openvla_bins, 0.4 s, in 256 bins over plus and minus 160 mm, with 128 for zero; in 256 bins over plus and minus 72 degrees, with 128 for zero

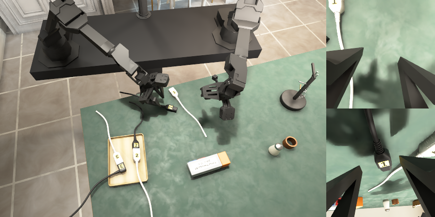R -10 -35 947, 53 57 63, 30 -82 49, 46. L 198 -58 893, -20 11 97, 97 -8 21, 43. Camera 1644, -1 -52 -85

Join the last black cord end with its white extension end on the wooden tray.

136 135 132 128 128 128 178 128 128 128 128 128 128 166
